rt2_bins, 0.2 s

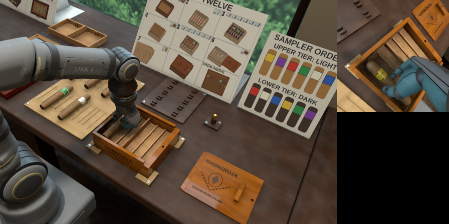R 337 -57 49, 0 59 -81, -1 -81 -59, 9, tips 12 25 104, 13 56 105, 5 38 53. Base. Camera -89 -425 656, 63 33 -71, 53 -85 8

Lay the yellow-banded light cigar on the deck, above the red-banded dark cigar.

0 128 128 128 128 128 129 220 128 127 128 128 130 128 128 128 128 128 128 128
